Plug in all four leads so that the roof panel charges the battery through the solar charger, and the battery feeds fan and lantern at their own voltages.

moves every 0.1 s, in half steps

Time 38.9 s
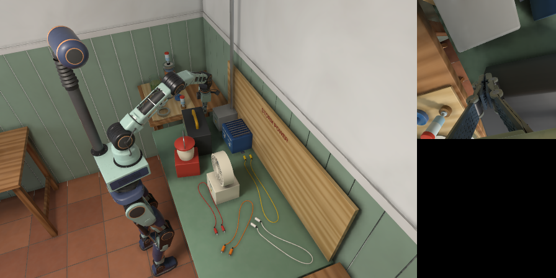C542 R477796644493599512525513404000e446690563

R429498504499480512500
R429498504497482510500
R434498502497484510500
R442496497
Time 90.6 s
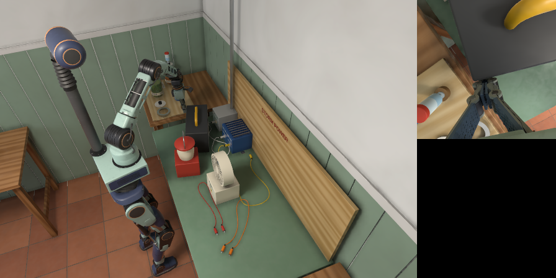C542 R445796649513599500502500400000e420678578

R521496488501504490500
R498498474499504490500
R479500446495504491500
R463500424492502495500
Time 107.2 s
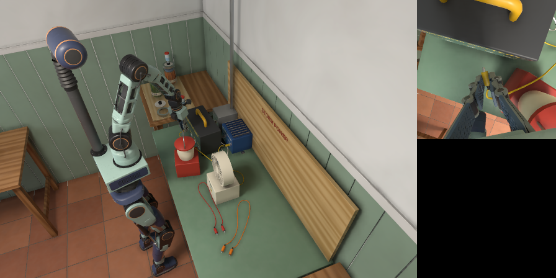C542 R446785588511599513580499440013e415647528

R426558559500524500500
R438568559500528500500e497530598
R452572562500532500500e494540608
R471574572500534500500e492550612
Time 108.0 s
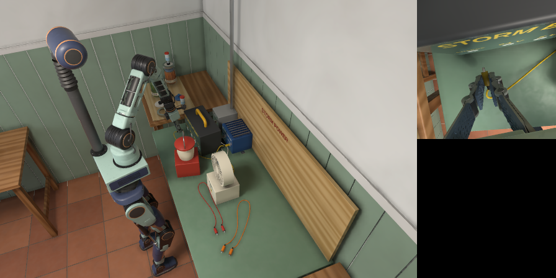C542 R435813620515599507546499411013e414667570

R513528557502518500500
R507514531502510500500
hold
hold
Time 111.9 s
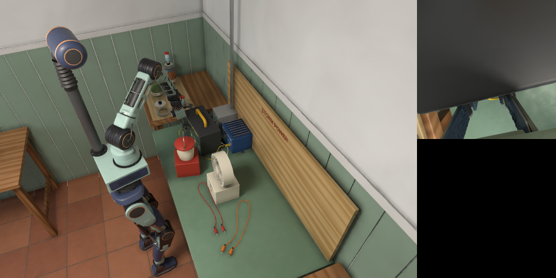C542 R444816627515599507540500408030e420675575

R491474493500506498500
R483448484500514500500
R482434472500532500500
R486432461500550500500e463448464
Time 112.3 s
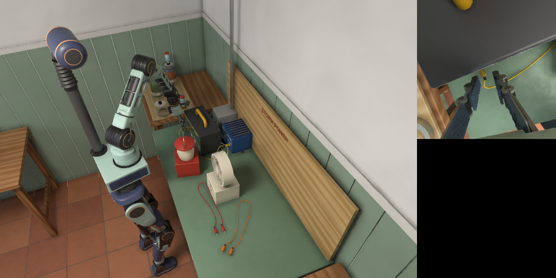C542 R441804622517598505523501403030e414667570

R490436453498562498500e463454464
R495440449498568498500e463460466
R499438448498568498500e463462464
R507434448498568500500
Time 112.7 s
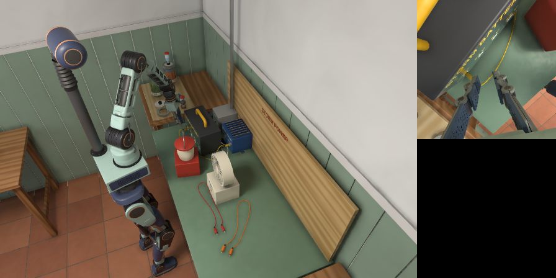C542 R440792613519598497479501402030e406657562

R519434450498570500500
R530438455498570498500
R542444462498568498500
R547450466496566500500
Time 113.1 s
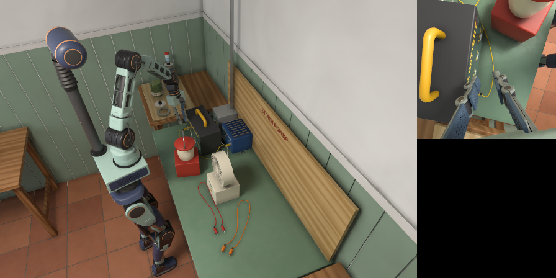C542 R447777602514598486428501430030e403652555

R553450467496568500500
R551452469496564498500
R541462474496550498500
R528474480496536500500
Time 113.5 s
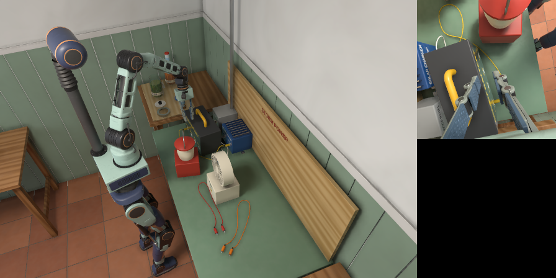C542 R457768595507598479406500467030e405652554

R515486489498520500500
hold
hold
hold
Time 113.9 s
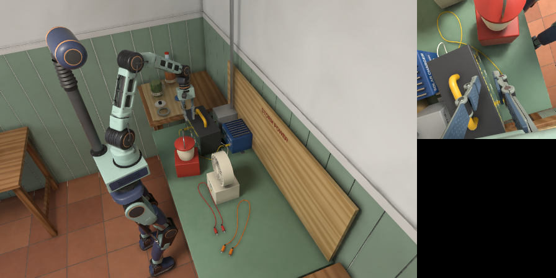C542 R458767594506597479404500472030e405652554

hold
hold
B496499500
B485497500
B470495500
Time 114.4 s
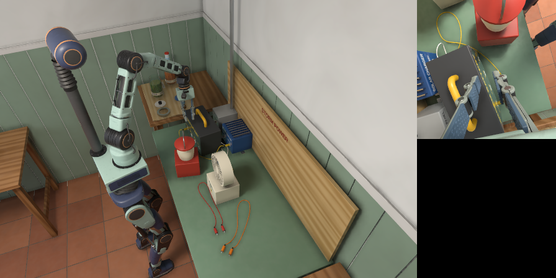C542 R456767593506597478404500472030e403652552

B456492500
B448490500
B445489500
B449490499
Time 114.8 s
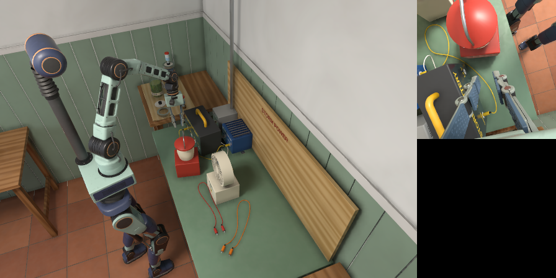C542 R440767578506597479404500472030e387652537

B457492499
B470494500
B485497500
hold
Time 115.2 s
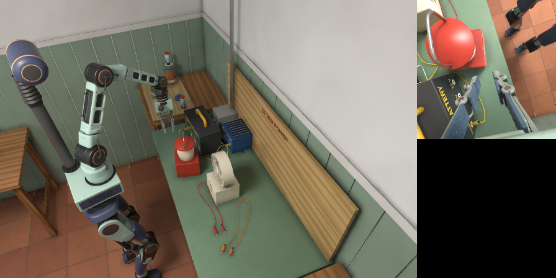C542 R429766568507598479404501472030e377652527

hold
hold
hold
hold
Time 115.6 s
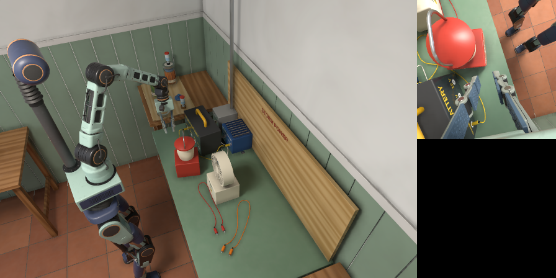C542 R430767569506597479404500472030e377652528

hold
R485488487
R469476471
R450470453
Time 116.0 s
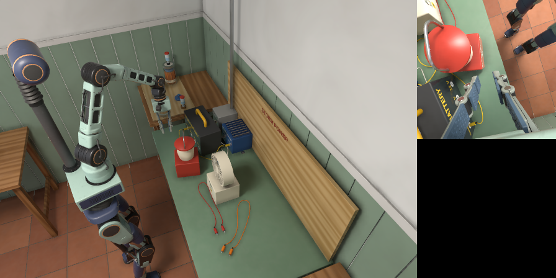C542 R425763564507598479404500472030e374650524

R435474440500502500500
R428478429
R429480423
R431482419
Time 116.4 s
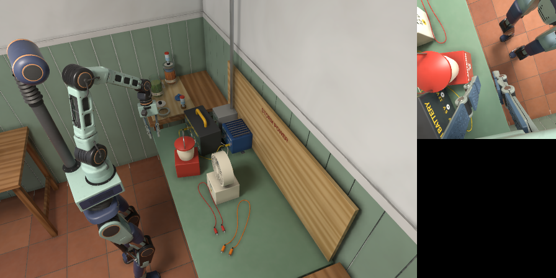C542 R410759549507598479404501473030e364642507

R437484416498502502500
R446486411
R457488406
R477492399498502502500
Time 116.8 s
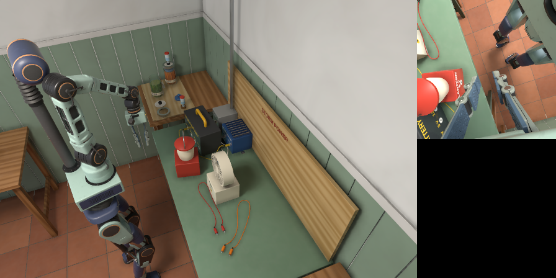C542 R399756529507598479404501474030e354639487

R501496398
R529502402
R551508408
R568516418
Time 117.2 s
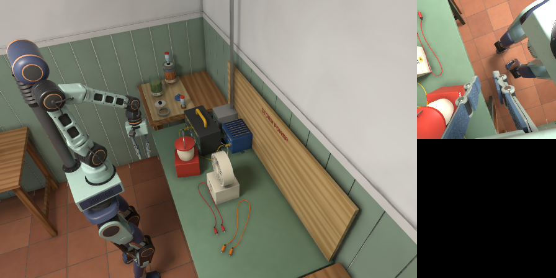C542 R407757508505598479403500474030e348640475

R575522425
R579530431
R581534433
R580540437
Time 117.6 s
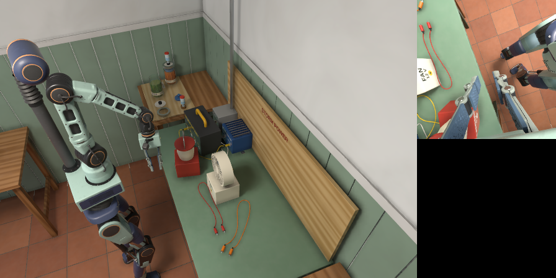C542 R423764494504598479403499475030e355639484

R578548437
R574552437
R574556437498498496500
R572558438
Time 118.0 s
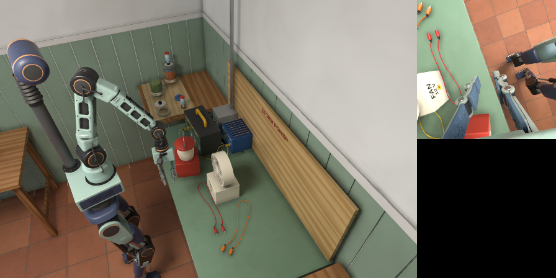C542 R438776481505598479403499474030e373642499

R570560438
R572562440
R574562443
R576558443
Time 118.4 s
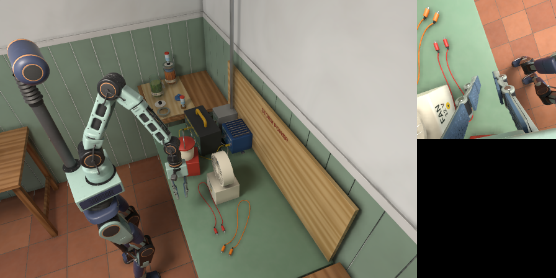C542 R454789468505598479403499474030e396651503

R576556443
R577552447
R581552447
R581550447
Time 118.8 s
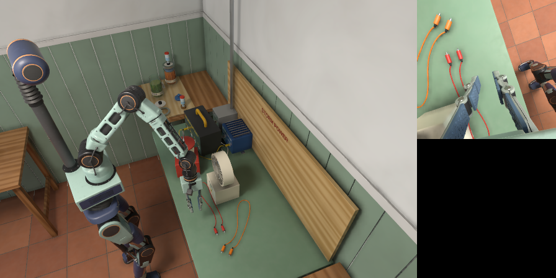C542 R471800457505598478403499474030e414664497

R581548449
R579548449
R575546453500498498500
R562540460
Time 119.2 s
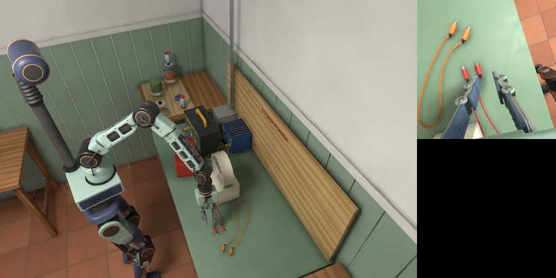C542 R487810446505598479404499474030e427678490

R545530470500496498500
R523516486
R509504495
hold
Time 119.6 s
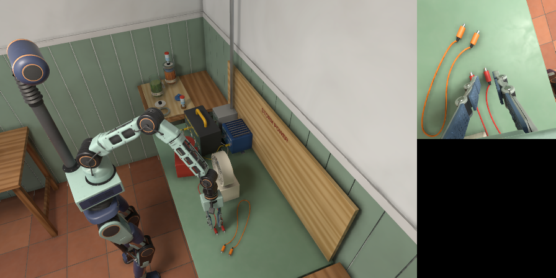C542 R492813443506598479404500472030e431684486

hold
hold
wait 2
R502500502
hold
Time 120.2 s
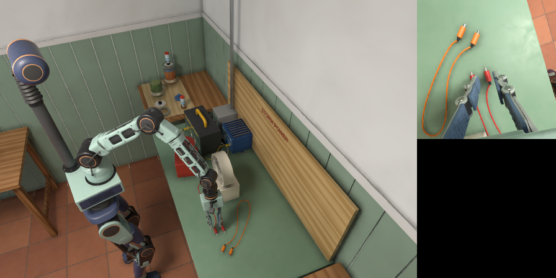C542 R492813443506598479404500472030e431684486

hold
hold
R498518502500498500500
R496538502500494500500
R496552502500494500500
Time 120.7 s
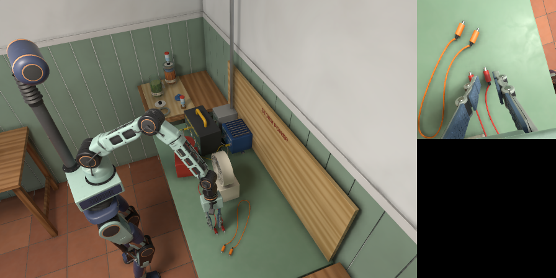C542 R491817444506598479405500470030e432686486

R500552502
R500544502500498500500
R500530500
R500514500
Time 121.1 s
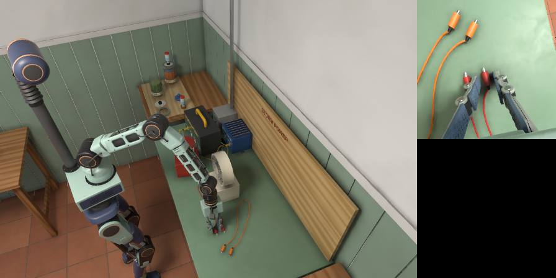C542 R491826444507598479405500468030e435692485

R498510500500500498490
R498510500500500500490
R500508500500500500490
R502508500500500500476
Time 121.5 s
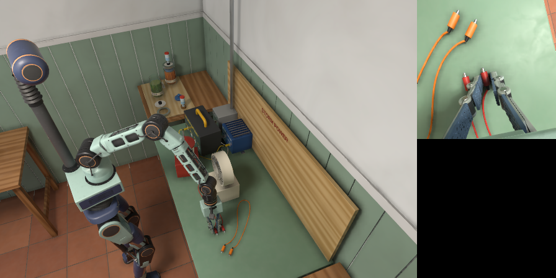C542 R491826444507597479405500468020e435692485

hold
hold
hold
hold
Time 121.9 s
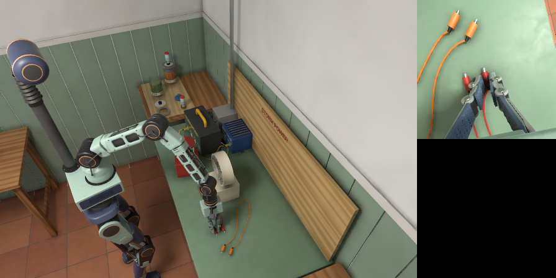C542 R491826444507597479405500468013e435692485

hold
hold
R498480504500498500500
R491452511500496500500
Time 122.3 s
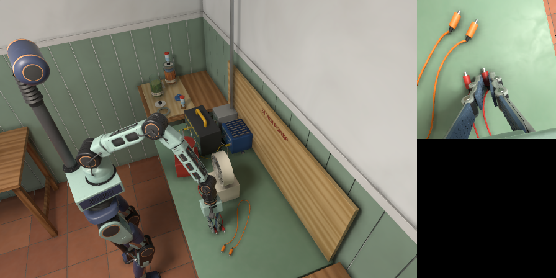C542 R491823445508597479406500467012e435691485

R473434530500488502500
R453436550498480504500
R442446565497474506500
R435456572497470506500
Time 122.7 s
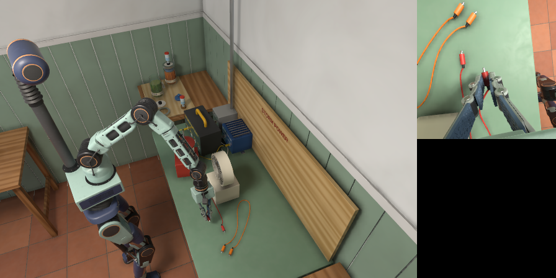C542 R480810456509597479412498452012e426676492

R433462576497468506500
R433466578497468506500
R432470580499468506500
R434474580500468504500
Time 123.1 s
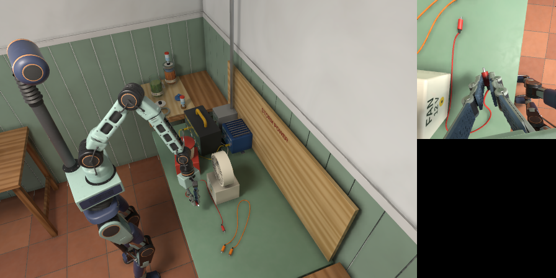C542 R465803473512597480427495432012e413663501

R434480580498468504500
R434486580498468504500
R432494584498468504500
R432500582498468502500
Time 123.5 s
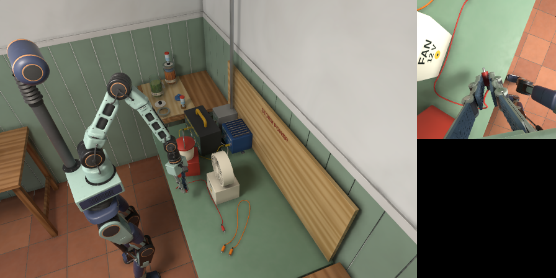C542 R450801491515597481446492416012e401656510

R434508584498468502500
R434516584498468504500
R436524582498470504500
R438530583498472502500
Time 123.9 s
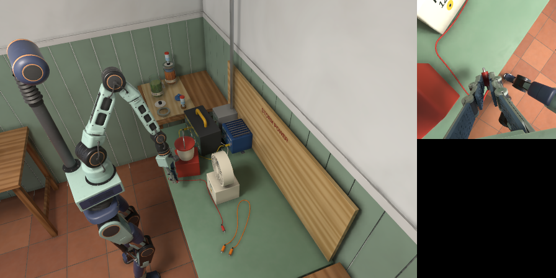C542 R436805509518597483467489406012e392656523

R440532585498472502500
R444530587500472502500
R452526590500474502500
R457522594498474502500
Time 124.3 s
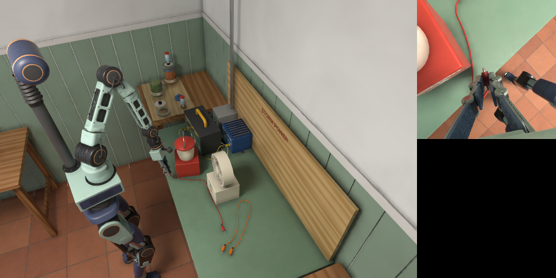C542 R424811528521597485487487402012e383660538

R465516601498476500500
R470512606498476500500
R480506605498476502500
R490500606498476502500
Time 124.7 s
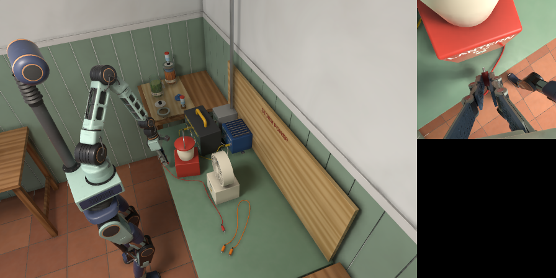C542 R419813551523596486505485401012e372665548

R504498607496476500500e490518521
R518500604496478500500e504522520
R541502594498478500500
R563506580498480500500
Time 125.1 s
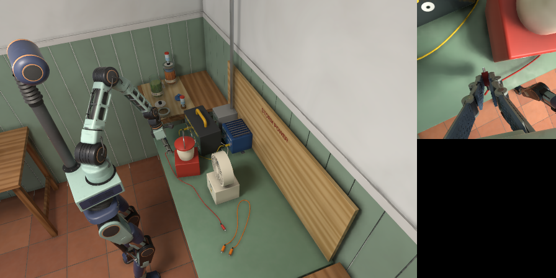C542 R425813573526596487521481404012e372670553

R583506558496482500500
R599506539496482498500
R603506520496482498500
R600506503496484498500
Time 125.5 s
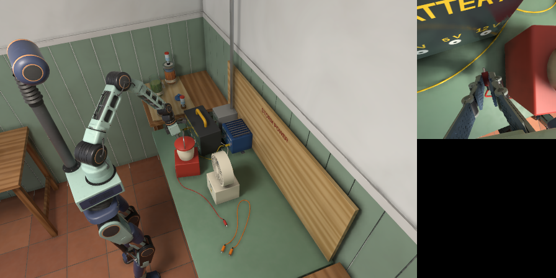C542 R446814580528595486533477409012e384678555

R583508494496488498500
R561508492496492498500
R533506495
hold
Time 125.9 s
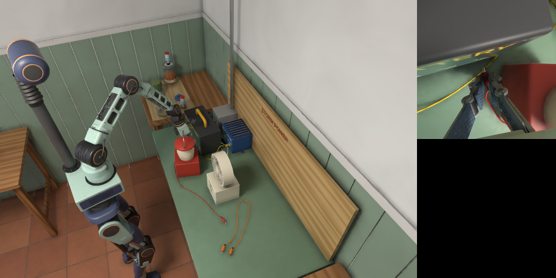C542 R457816579529594485538475411012e393683554

R500500500500500498500
hold
R502498500
R508494501
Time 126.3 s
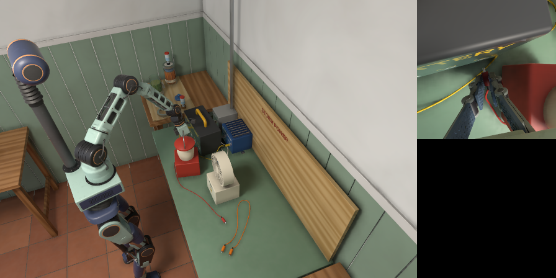C542 R457816579530594485538474411012e392683555

R516492501
R516496501
R514502503
R512504503
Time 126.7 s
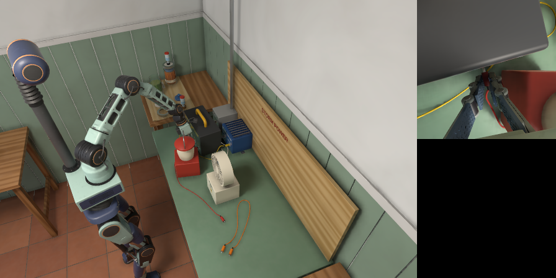C542 R460815580530594485537474411012e394683554

R514506505
R516504505
R519500508
R525498512500498498500
